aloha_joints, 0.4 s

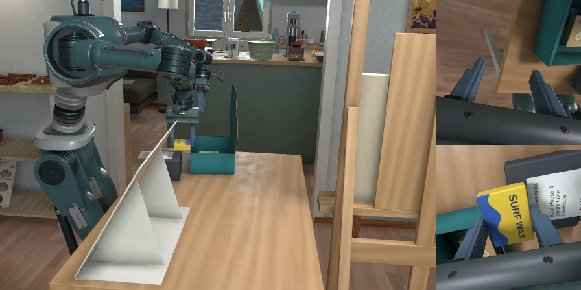R joints 89 23 -110 113 -98 72 0, 353 -48 123, -1 -1 -100, -100 -2 1, 54. L joints 102 71 -118 104 104 -67 20, 416 328 163, -3 -25 -97, -12 -96 26, 60. Torso joints 444. Base. Camera 414 -1687 590, 4 96 -28, 100 -3 2
[1.775, 1.233, -2.060, 1.808, 1.821, -1.166, 0.345, 0.55, 1.553, 0.397, -1.915, 1.966, -1.711, 1.260, -0.002, 0.50, 0.444, 0.000, 0.000, 0.000]

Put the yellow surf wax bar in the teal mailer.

[1.774, 1.233, -2.059, 1.807, 1.822, -1.165, 0.344, 0.55, 1.503, 0.132, -1.850, 1.572, -1.633, 1.286, -0.138, 0.46, 0.444, 0.000, 0.000, 0.000]
